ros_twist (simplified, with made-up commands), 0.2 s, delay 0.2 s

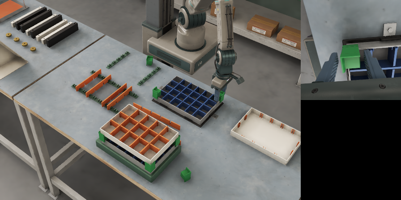R 392 -233 55, -1 0 -100, 1 -100 0, 45. Base. Camera 1010 -1481 1345, -46 55 -70, 77 63 0

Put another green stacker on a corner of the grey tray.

twist: {linear: {x: 0.000, y: 0.000, z: 0.102}, angular: {x: 0.00, y: 0.00, z: 0.00}}
gripper: {position: 0.045}
cmd_vel: {linear: {x: 0.000, y: 0.000}, angular: {z: 0.00}}
